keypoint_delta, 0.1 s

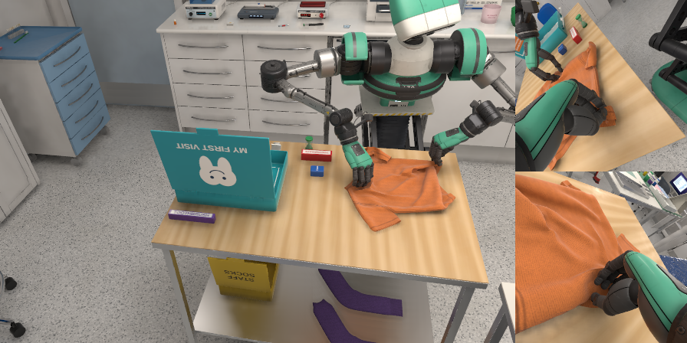R 292 921 1110, 1 100 0, 48 -1 -88, 13, tips 15 33 124, 21 61 125, 4 61 125, -12 61 122, -28 63 110. L 573 904 1181, 0 100 0, 98 0 -20, 0, tips 20 -55 118, 21 -65 127, 4 -47 121, -12 -50 122, -28 -52 109. Base. Camera 1739, -4 62 79, 100 6 0

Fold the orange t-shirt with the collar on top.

R500503500503500496499500504t500500500i500499500m500500499r500500500l500501500 L500500500t501477484i499533486m500502499r500500500 B500500500
